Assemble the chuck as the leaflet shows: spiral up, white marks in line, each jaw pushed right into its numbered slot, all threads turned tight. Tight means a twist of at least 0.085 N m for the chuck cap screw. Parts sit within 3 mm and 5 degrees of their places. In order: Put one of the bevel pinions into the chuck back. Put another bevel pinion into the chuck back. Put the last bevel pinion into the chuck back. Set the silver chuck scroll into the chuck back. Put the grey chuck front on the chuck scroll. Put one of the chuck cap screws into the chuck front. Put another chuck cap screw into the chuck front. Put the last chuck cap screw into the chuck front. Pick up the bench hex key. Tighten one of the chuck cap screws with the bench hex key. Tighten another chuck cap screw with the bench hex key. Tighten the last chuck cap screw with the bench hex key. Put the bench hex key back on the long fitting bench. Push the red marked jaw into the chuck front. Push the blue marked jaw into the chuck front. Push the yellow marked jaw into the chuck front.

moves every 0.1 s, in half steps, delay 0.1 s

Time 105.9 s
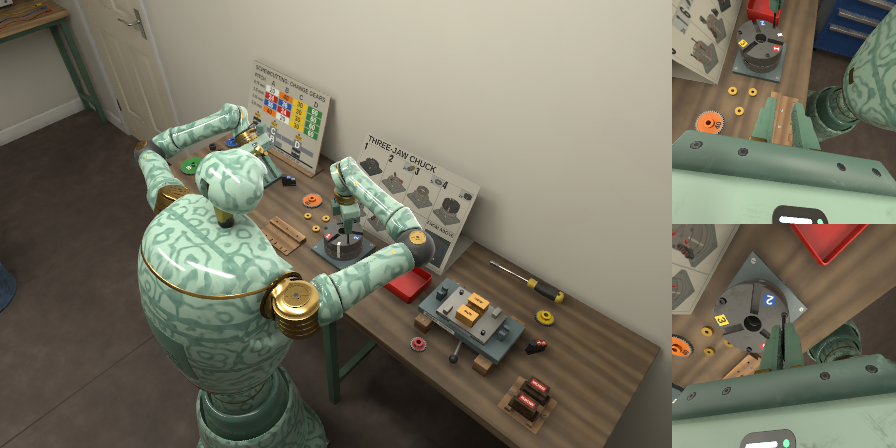C544 R502764513501600499501499400005e541722453 L445744551551571451431500427022e350729565

R499502498501618502500
R499502498498618501500
R499502498498610501500e496520505
R499502498501568502500
R499502498501524502500
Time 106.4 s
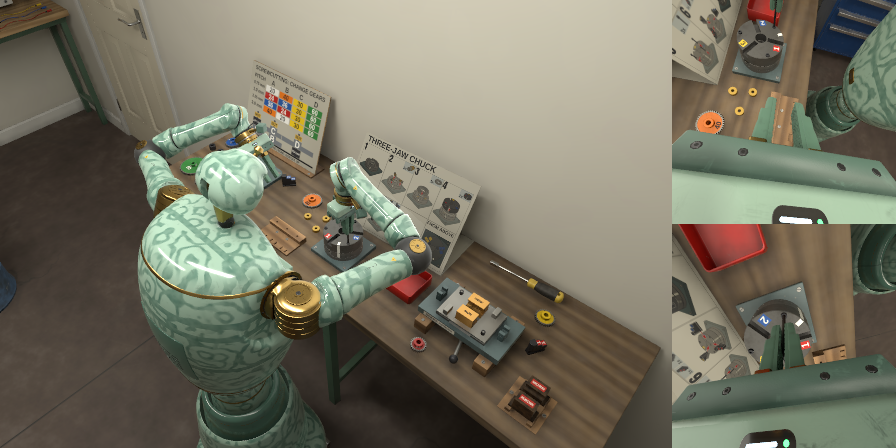C544 R502764513500600499415500448005e540727454 L445743550552571451431500427022e350729565

hold
hold
R499494498
R499488498500492500500
R499486498500452500500
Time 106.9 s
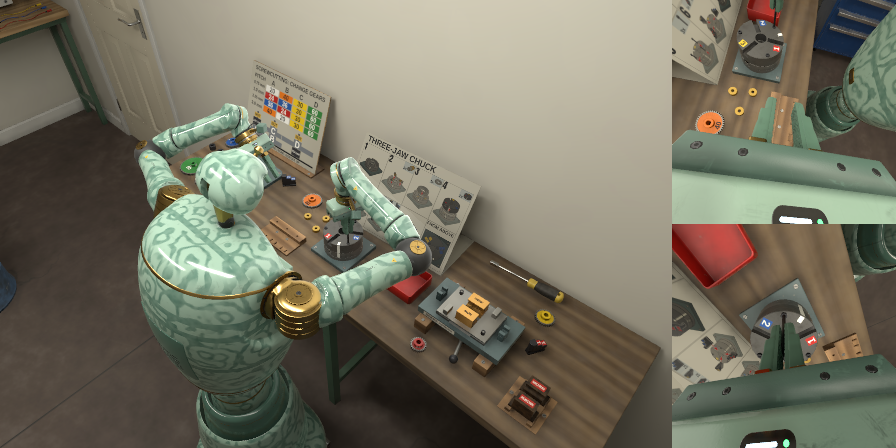C544 R502763513500600500413500450005e540727454 L445744551551571451431500427022e350729565

R500490500500408500500
R500494500500388500500
R500496500500384500500
R499496498500384500500
R499496498500384500500
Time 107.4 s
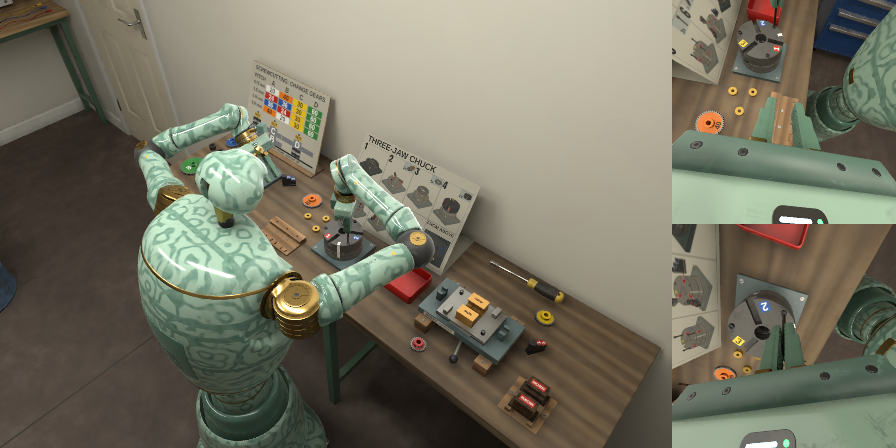C544 R502762513500600499485499401005e541719453 L445744550551571451431500427022e349729565

R500498500501384502500
R500498500501384502500
R500496500500384500500
R500496500500384500500
R498496501501384502500
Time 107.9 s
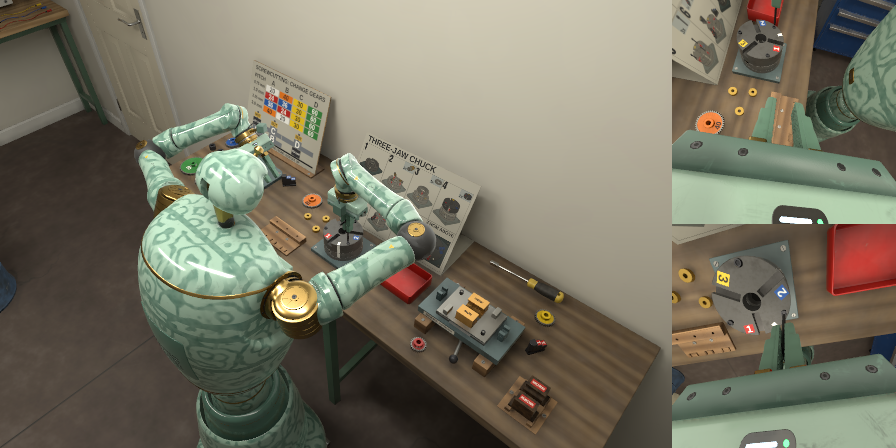C544 R502761513500600499587500451005e541710452 L445744550551571451431500427022e350729565

R499496498501384502500
R499498498500384500500
R500498500503384501500
R500496500501384502500e497488499
R499496498500384500500
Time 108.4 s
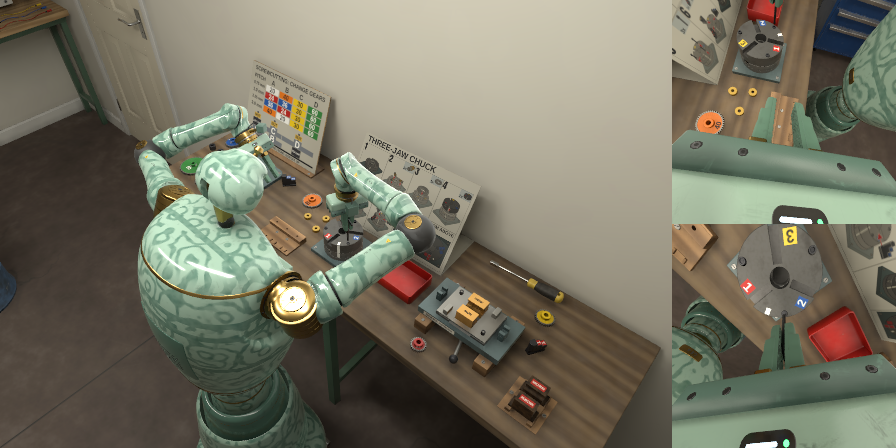C544 R502760514500600500589500547005e540705451 L445744550552571451431500427022e350729565

R499496498500384500500
R499498498501384502500
R499498498501384502500
R500496500501384502500
R499496498501384502500
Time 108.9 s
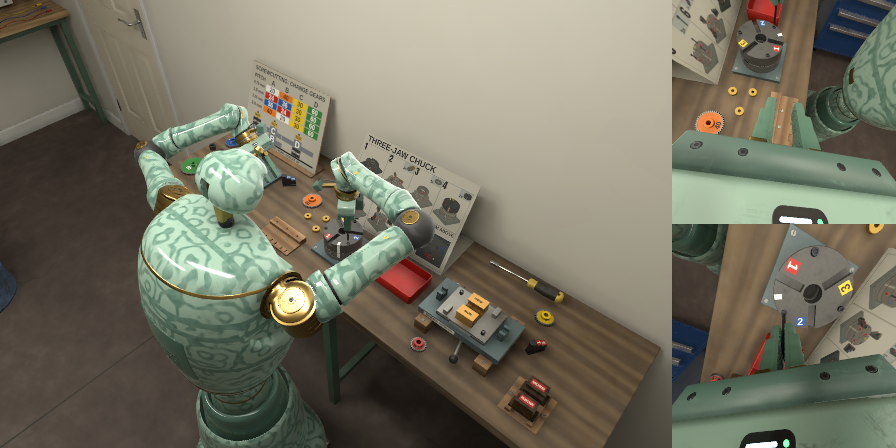C544 R502760513500600499498501600005e539700451 L445744550551571451431500427022e349729565

R499496498502384499500
R499498498502384499500
R500498500500392500500
R502498499500432500500
R500498500500476500500
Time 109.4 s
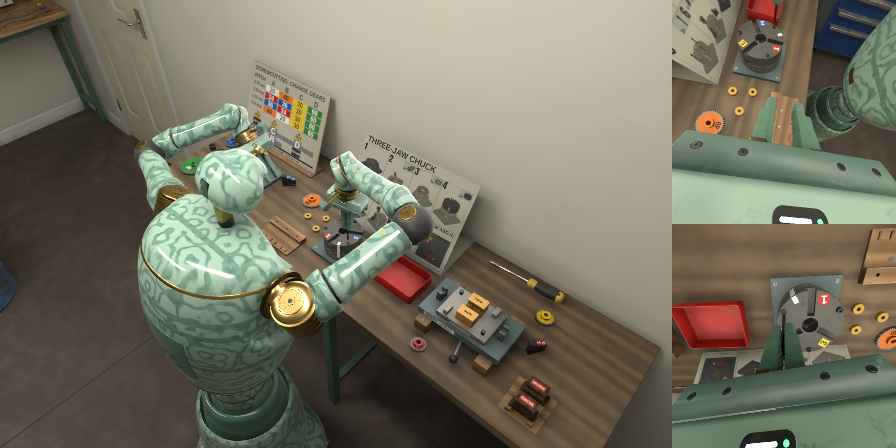C544 R502759514500600500412500547005e538696451 L445744550551571451431500427022e349729565

R499498498
hold
R499500498
R499510498
R499518498
R500518500
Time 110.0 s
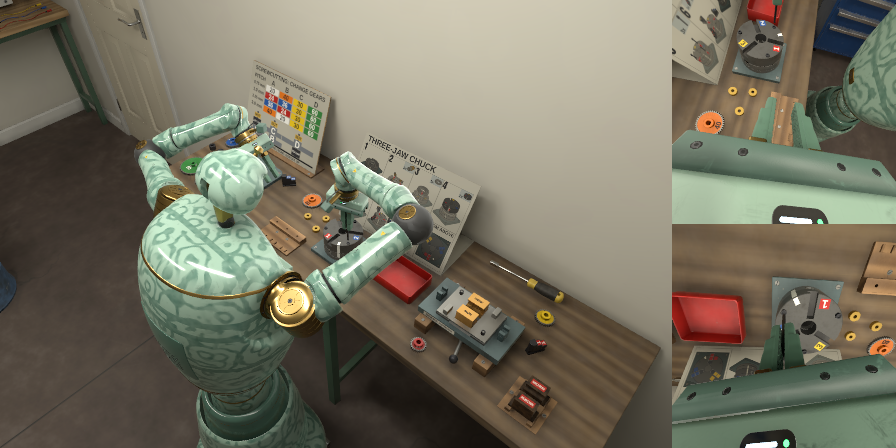C544 R502761513500600500411500546005e538697451 L445744550551571451431500427022e349729565

R500514500
R499510498
R499508498
hold
R499504498498508501500
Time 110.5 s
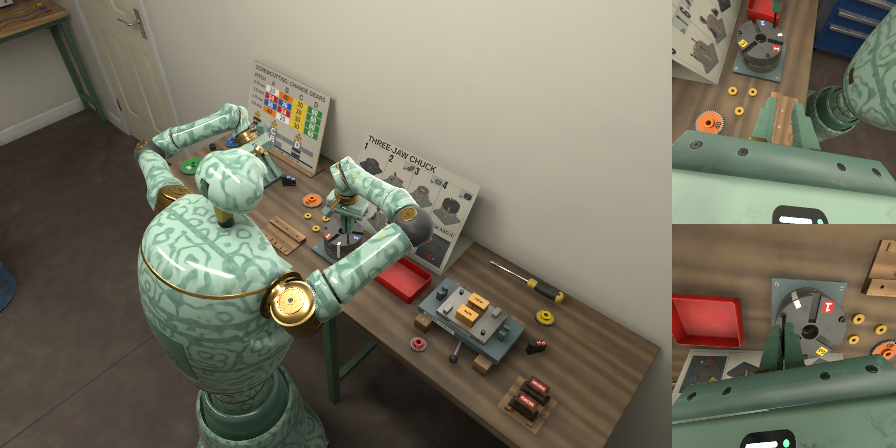C544 R502764514500600500411500546005e538699451 L445743550552571451431500427022e349729565

R499504498498548501500
R499502498500592500500
R499502498500614500500
R500502500498618501500e505520502
R500502500498618501500
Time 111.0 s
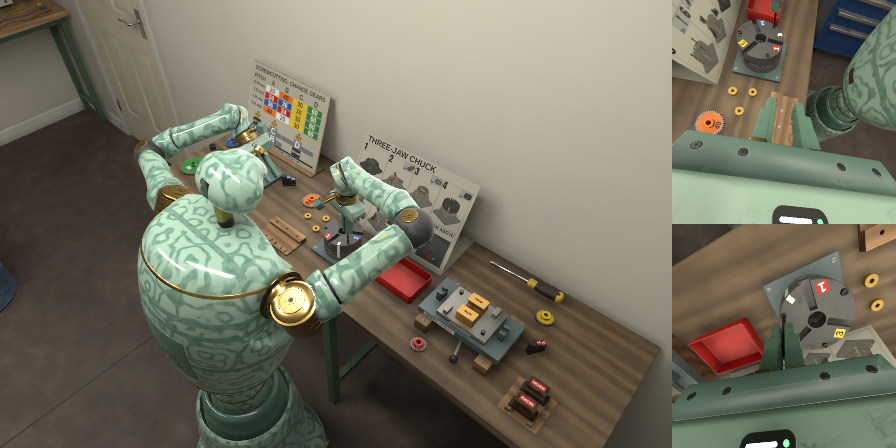C544 R502764514500600500461500592005e539701451 L445744550551571451431500427022e350729565

R499502498500618500500
R499502498500618500500
R499502498500618500500
R499502498497618499500e505526502
R499502498498618501500
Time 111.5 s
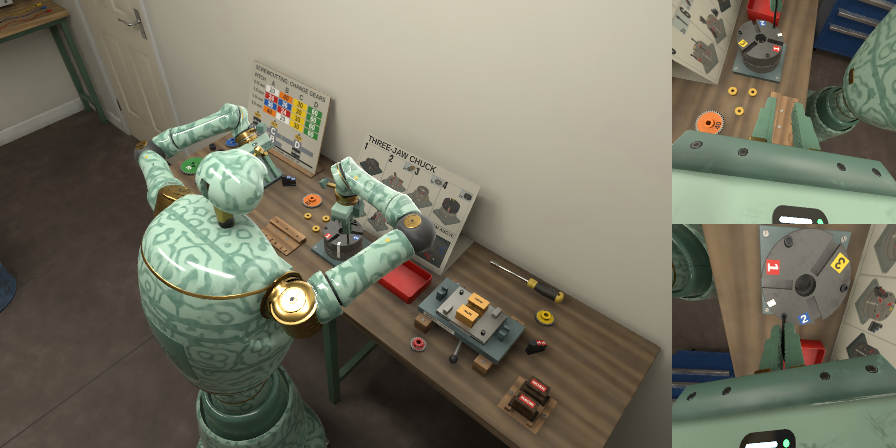C544 R502764514500600500556500583005e540705451 L445743550551571451431500427022e350729565

R499504498498618501500
R499504498500618500500
R499504498498618501500
R499504498498618501500
R499502498498618501500
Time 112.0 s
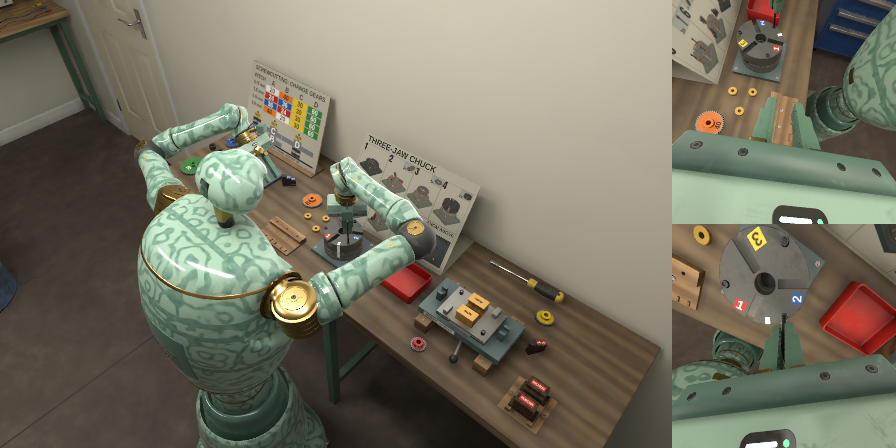C544 R502764514500600500599500488005e541711452 L445744550552571451431500427022e350729565

R499502498498618501500
R499502498500618500500e502534504
R499502498500618500500
R499502498499618503500
R499502498499618503500
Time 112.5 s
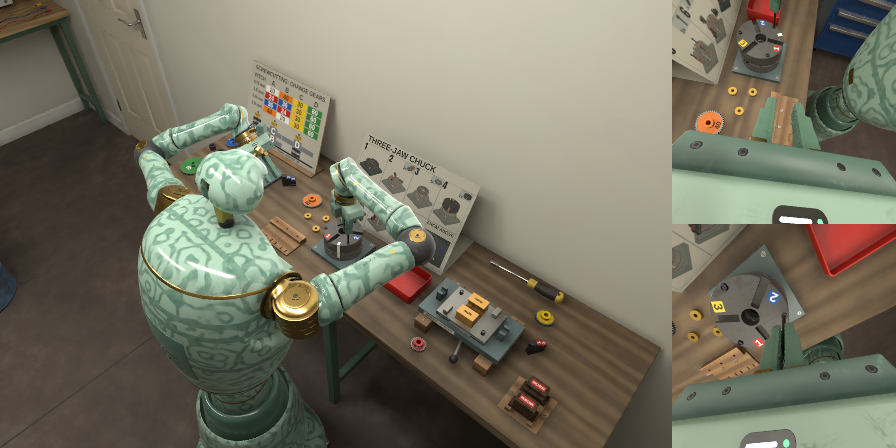C544 R502764513501600500533500406005e541718453 L445744550551571451431500427022e350729565

R499502498500618500500
R499502498500618500500
R499502498501618502500
R499502498501610502500
R499502498499568503500
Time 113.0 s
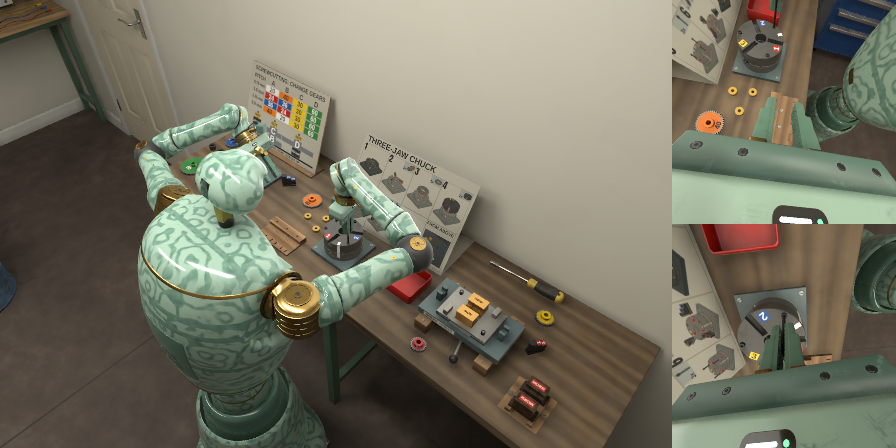C544 R502764513501600500431500428005e541725454 L445744550552571451431500427022e350729565

R499502498498524501500
hold
hold
R499494498
R499488498501492502500
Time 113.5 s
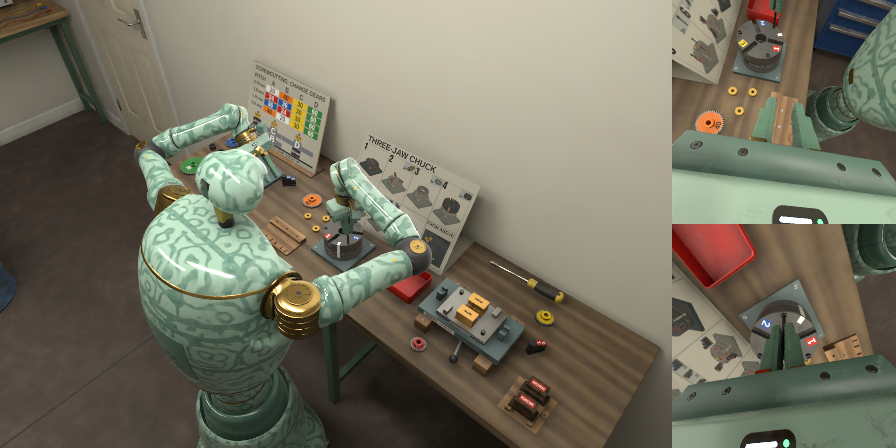C544 R502764513500600499412500452005e540727454 L445744550551571451431500427022e350729565

R499486498500452500500e500488500
R500490500500408500500
R500494500500388500500
R500496500500386500500
R499496498500384500500
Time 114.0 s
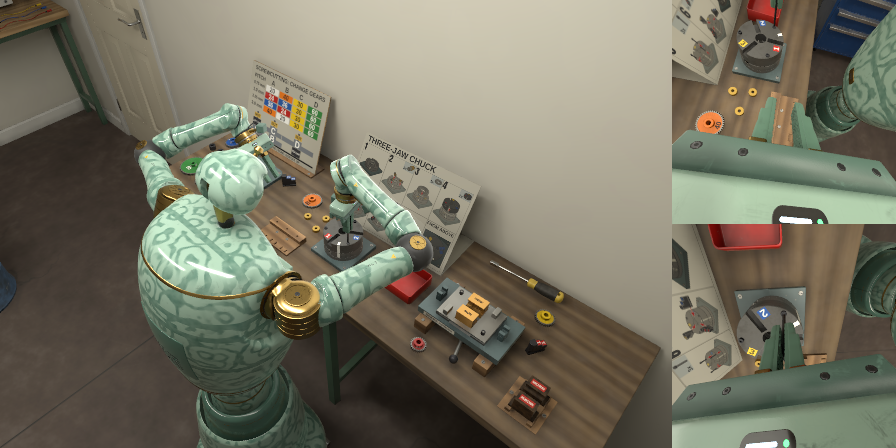C544 R502762513500600499463500407005e541720453 L445744550551571451431500427022e350729565

R500496500501384502500
R500498500501384502500
R500498500500384500500
R500496500500384500500
R500496500501384502500
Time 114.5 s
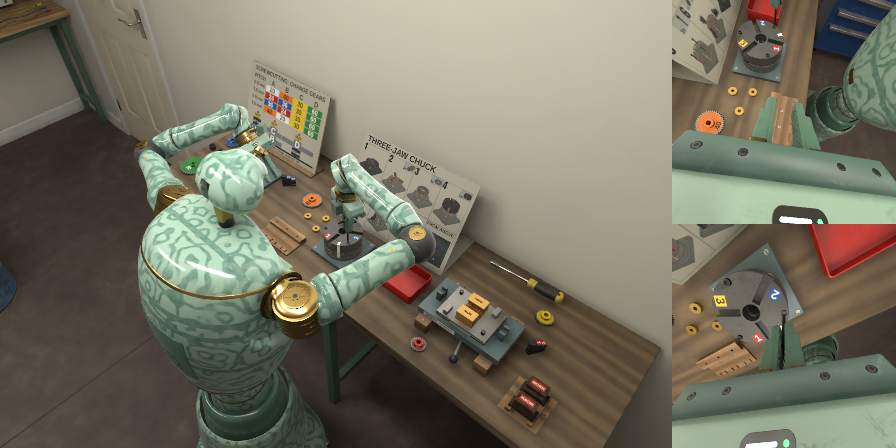C544 R502762513500600499558499419005e541714452 L445744550551571451431500427022e350729565

R499496498501384502500
R499498498502384499500
R499496498502384499500e497484499
R497496499501384502500
R500498500501384502500
